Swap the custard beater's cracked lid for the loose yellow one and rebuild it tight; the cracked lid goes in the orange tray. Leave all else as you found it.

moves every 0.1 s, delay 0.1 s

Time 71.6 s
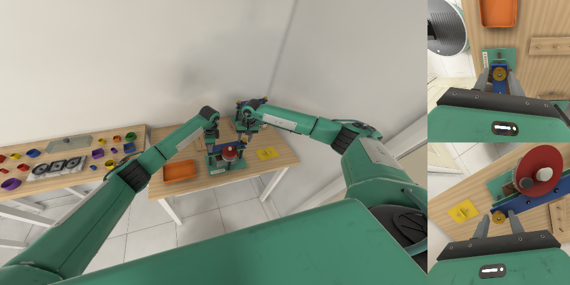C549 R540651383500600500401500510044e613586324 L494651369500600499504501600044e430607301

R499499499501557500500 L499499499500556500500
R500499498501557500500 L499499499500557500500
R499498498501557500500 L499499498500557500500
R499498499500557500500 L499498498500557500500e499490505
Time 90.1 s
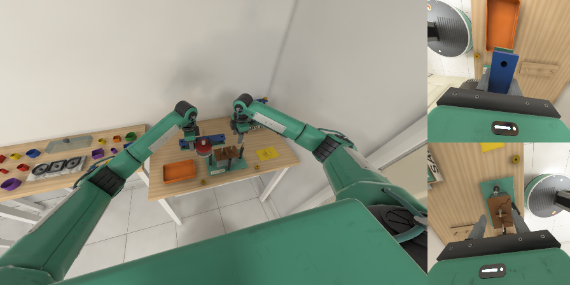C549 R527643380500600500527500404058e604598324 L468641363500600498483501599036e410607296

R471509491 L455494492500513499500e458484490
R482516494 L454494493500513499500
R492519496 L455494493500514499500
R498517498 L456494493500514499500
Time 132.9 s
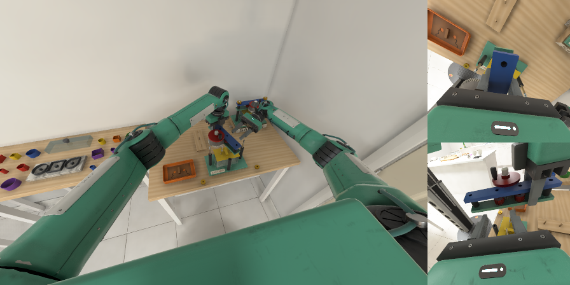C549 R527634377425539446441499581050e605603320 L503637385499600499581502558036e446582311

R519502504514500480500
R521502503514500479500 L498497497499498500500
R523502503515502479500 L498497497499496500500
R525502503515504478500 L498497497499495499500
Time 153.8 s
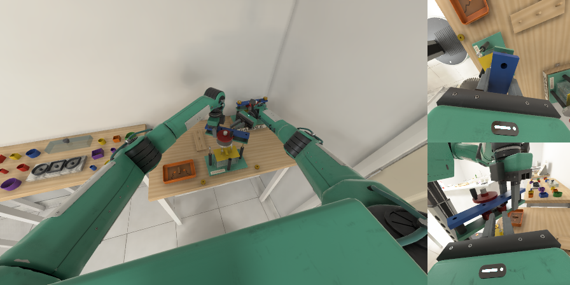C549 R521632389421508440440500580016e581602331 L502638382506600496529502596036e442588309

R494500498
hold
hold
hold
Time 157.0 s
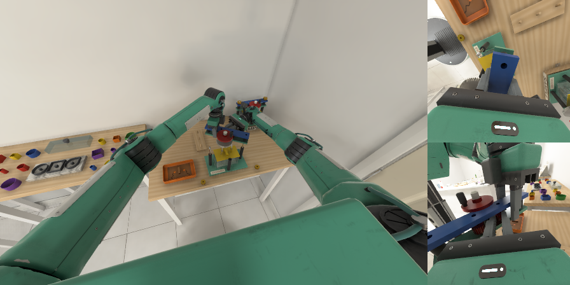C549 R510633382421507440439498580014e582607328 L502638382506600496529502596036e442588309

hold
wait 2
R499499498500500500503
hold
hold
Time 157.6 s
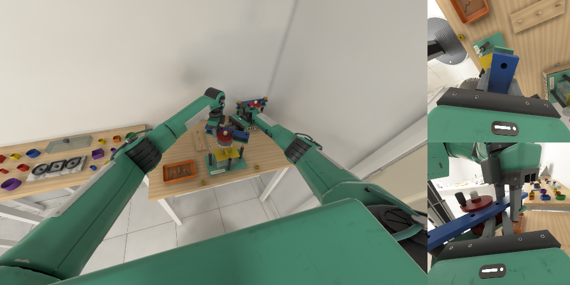C549 R509633382420507440440498580017e582607328 L502638382506600496529502596036e442588309

hold
hold
hold
R500498499
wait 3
R502499500
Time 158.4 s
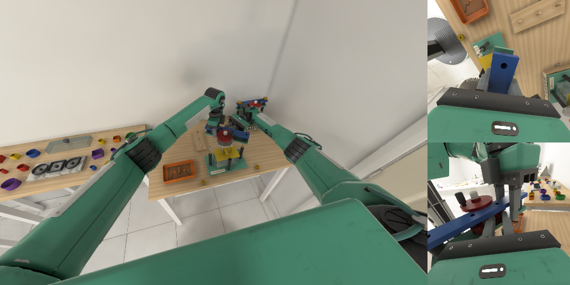C549 R510633383420507440440498580017e582607328 L502638382506600496529502596036e442588309

R506499502
R508498504
R509498505
R509498505
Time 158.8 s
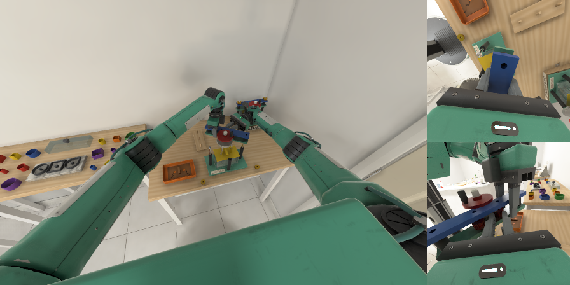C549 R512633385420507440440498580017e581606329 L502638382506600496529502596036e442588309

R509499504
R507499503
R505498502
R503498500
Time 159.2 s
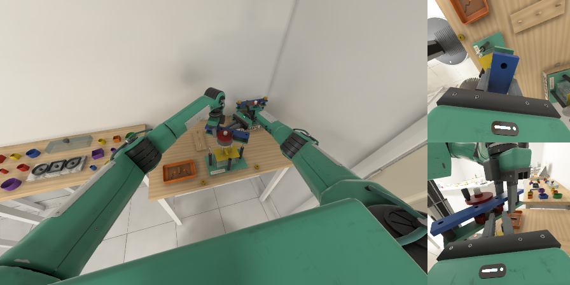C549 R516633388420507440440498580017e578603331 L502638382506600496529502596036e442588309

hold
hold
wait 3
R499498496
hold
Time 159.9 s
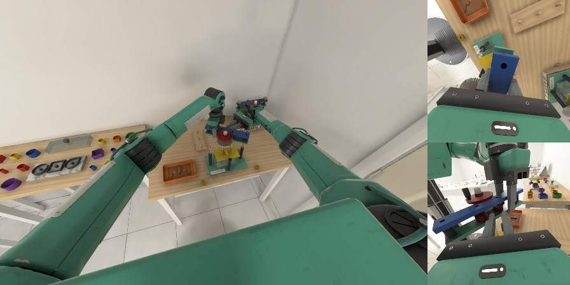C549 R517633388420507440440498580017e577602332 L502638382506600496529502596036e442588309

hold
R499498497
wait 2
R500498497501500498500
R502498498502500497500
R505499499504500495500
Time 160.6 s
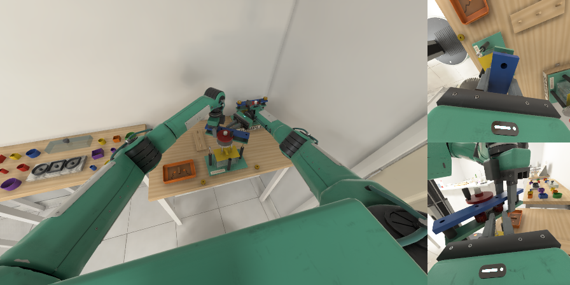C549 R517633388420507440440498580017e577602332 L502638382506600496529502596036e442588309

R507499499506500492500
R510499500508500489500
R512500501509500487500
R514501502511501486500
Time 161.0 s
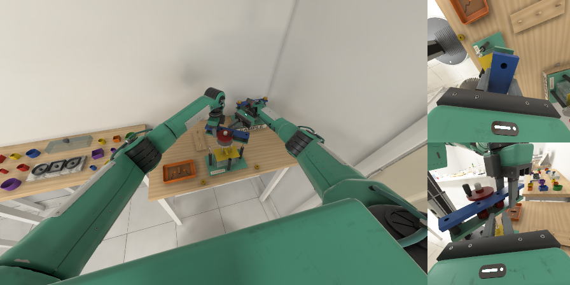C549 R519633389422519441439499579017e583600332 L502638382506600496529502596036e442588309

R517501502512501484500
R520501501513500482500
R522500500514500482500e526480498
R523501499514500481500
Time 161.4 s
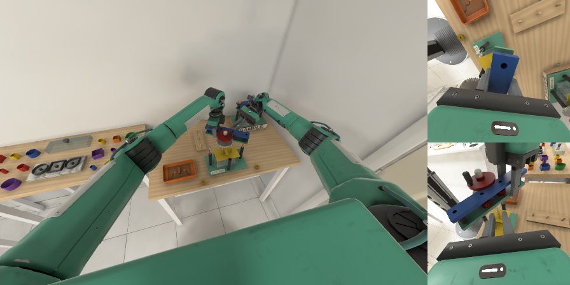C549 R527635391430548447439499580017e594595330 L502638382506600496529502596036e442588309

R526501498514501480500
R526501497514503479500
R527501496514506479500
R527501495513511479500
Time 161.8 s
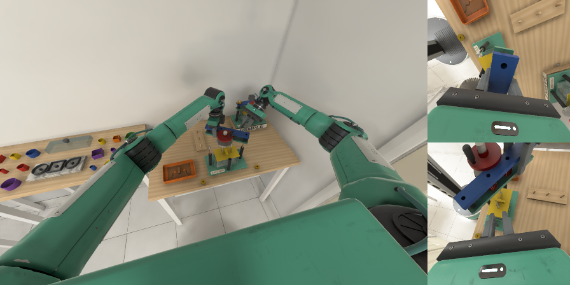C549 R536635391445573459440499580017e607586327 L502638382506600496529502596036e442588309

R528502494512516479534
R528502492510522480500
R527502490508526480500 L499497497500499499500
R525503488505530481500 L499498497500497499500
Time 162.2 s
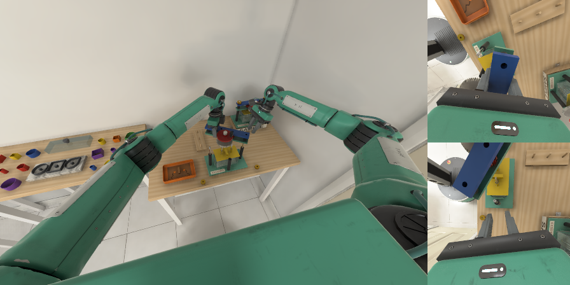C549 R550637389468594486461500592040e621580319 L502638382506600496529502596036e442588310

R524504487503533482500 L499499497500496499500
R522506485500537484500 L499499497500495499500
R520507484499540487500 L499499496499495499500
R518509482498542491500 L499499496499494499500
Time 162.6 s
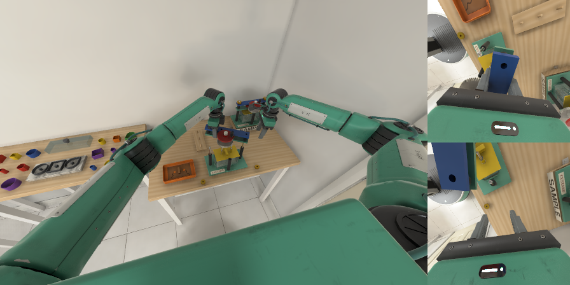C549 R559639385488599500500500600051e628576314 L502638382506600497525502597036e441589309

R515510482498544494500 L500500496500492499500
R512511483498546497500 L500500496500492499500
R509513483499547499500 L499501495500492499500
R506516484500547500500 L499500495500491498500
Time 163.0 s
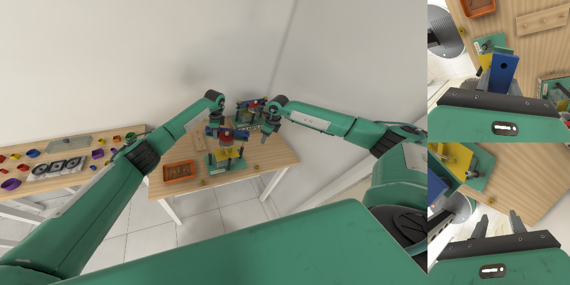C549 R567643379500600500559500581051e631577310 L502639381506600497514502599036e440590309

R503518485500547500500e504504494 L500500495499491498500
R502519487500547500500 L500500496499491499500
R500520488500546500500 L500501496500491499500
R499522489500545500500 L499501496500491499500
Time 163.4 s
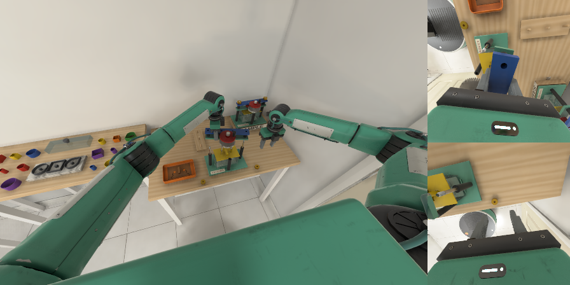C549 R570652372500600499599500517051e634579307 L502641380506600497500503600036e440592308

R497523490501544499500 L499500495500491499500
R496523491501543499500 L499500496500492499500
R494523492500541500500 L499500496500493498500
R495522493500537500500 L499500496500493498500
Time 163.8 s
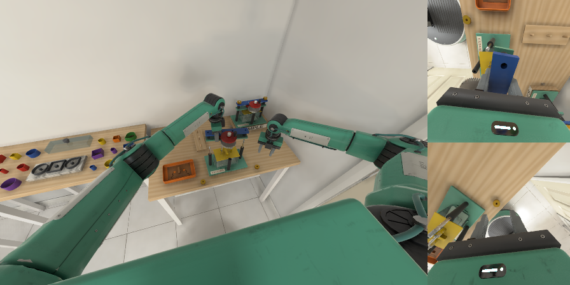C549 R569661369500600499592500461051e634583305 L502642379506600499488502599036e439594308

R495522495500534500500 L499499497500494499500
R495520496501531500500 L500499497500495499500
R494518496501527500500 L500499497500496499500
R495515496500523500500e494507503 L500499497500497499500
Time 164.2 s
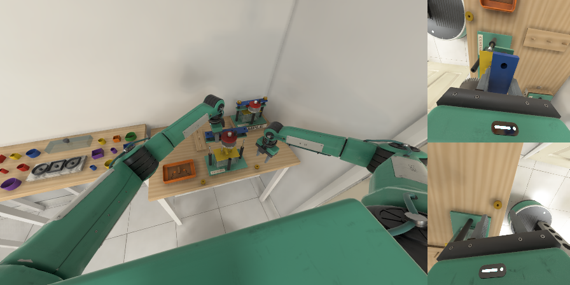C549 R567672367499600499555500416051e632589305 L502643378507600499477502597036e438596307

R496512497500518500500 L499498497500498499500
R497507499500512500500
R498505498500508499500 L499497498
hold
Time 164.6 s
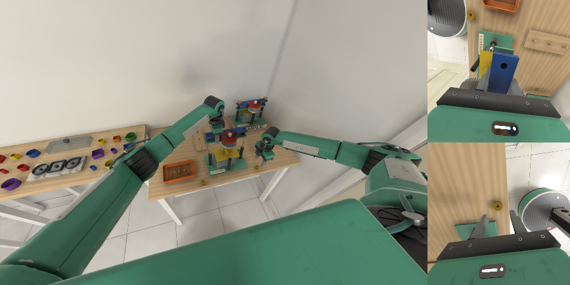C549 R565678366499600499530500405051e630592305 L502644378506600499474502597036e438596307

hold
hold
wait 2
R500498500
hold
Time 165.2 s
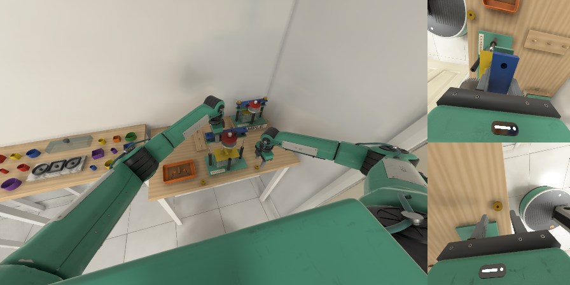C549 R565679366499600500527500404051e630592306 L502644378506600499474502597036e438596307

hold
R499499499
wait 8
L501498494
L502499489e501508497
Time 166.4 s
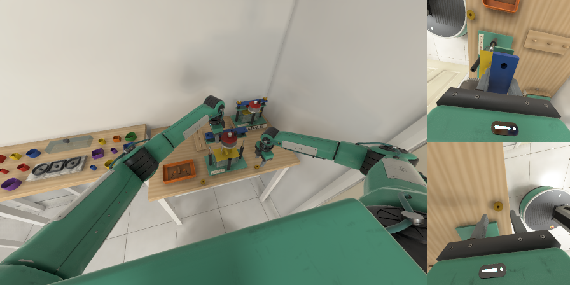C549 R565679366499600500527500404051e630592306 L502644378506600499474502597036e438596307

L503501486
L503501486
L502502488
L501503492
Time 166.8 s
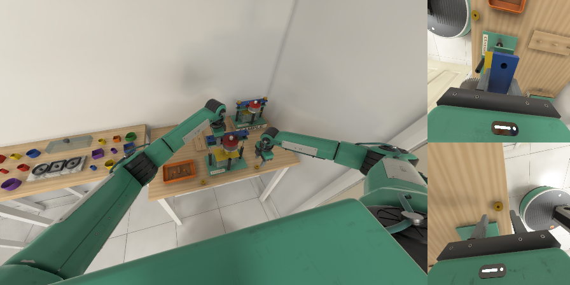C549 R565679367499600500527500404051e630592306 L504645373506600500474502597036e437600305

L500504495
L499504497
L499503498
L499503498
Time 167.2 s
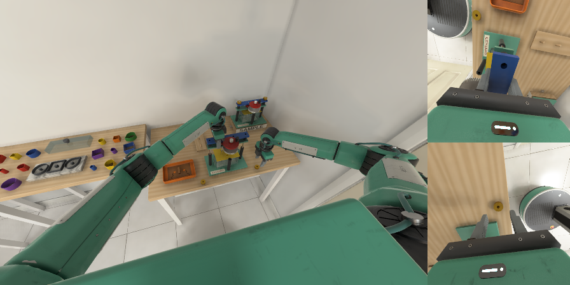C549 R565679367499600500527500404051e630592306 L504648372507600500474502597036e436602304

hold
hold
hold
L499495499
L499493499
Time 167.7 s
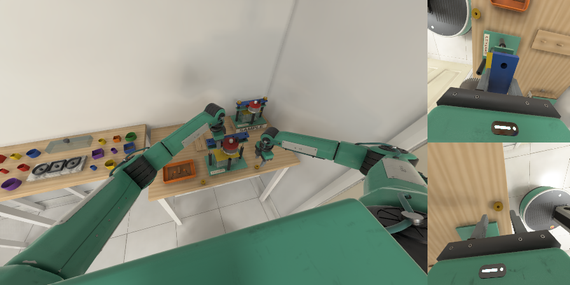C549 R565679367499600500527500404051e630592306 L504649372508600500474502597036e435603304

hold
L499497498
L499500498
L499501498
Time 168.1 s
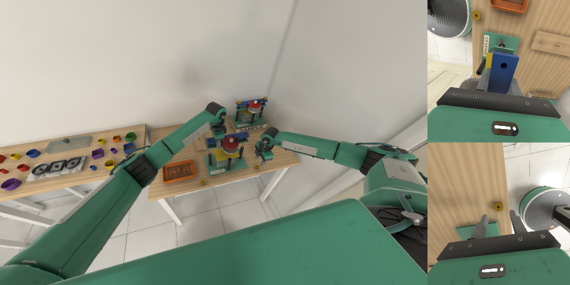C549 R565679367499600500527500404051e630592306 L504648372506600499474502597036e436602304

L499500499
hold
hold
L500497498
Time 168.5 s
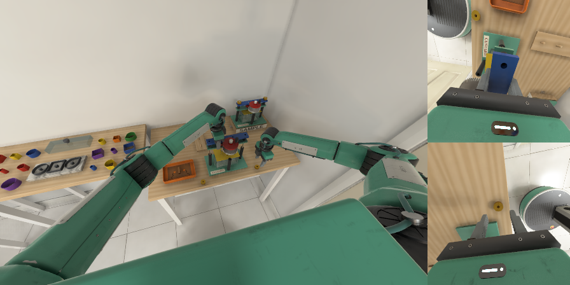C549 R565679367499600500527500404051e630592306 L504649372506600499474502597036e436602304

L500496498
L500494498
L500492499
L500495499
L500498498500499499500
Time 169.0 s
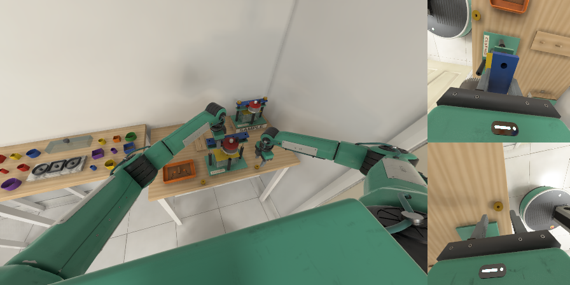C549 R565679367500600500527500404051e630592306 L504648372506600499474502597036e436602304

L500501497
L500501498
L499502499
L499501499
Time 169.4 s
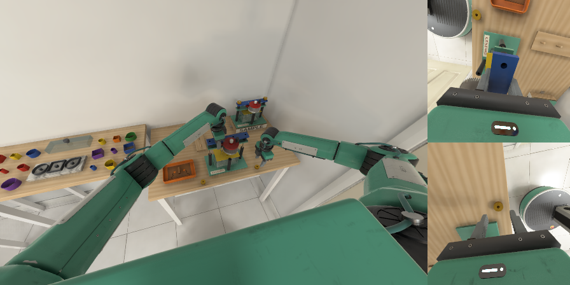C549 R565679367500600500527500404051e630592306 L504649372506600499473502596036e437602304

hold
L500498498
hold
hold
L499500499
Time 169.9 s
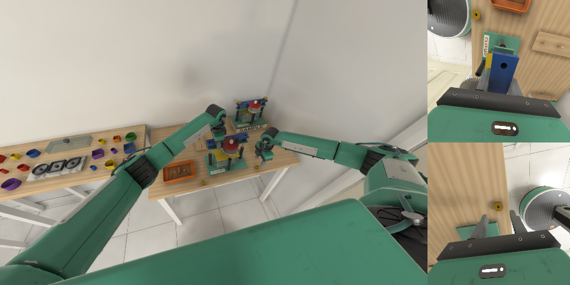C549 R565679367500600500527500404051e630592306 L504650372506600499473502596036e437603304

L499503499
L499505498
L500504498
hold
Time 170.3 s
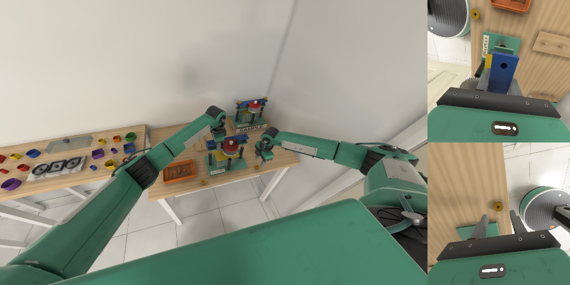C549 R565679367499600500527500404051e630592306 L504652372506600499473502596036e437603303

hold
L499500498
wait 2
L500497498
L500495498
hold
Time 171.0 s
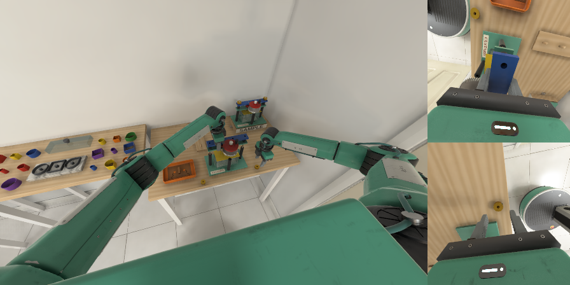C549 R565679367500600500527500404051e630592306 L504653372507600500473502596036e437604303

L499497499501501499500
L499499499
L499500498
L499500498
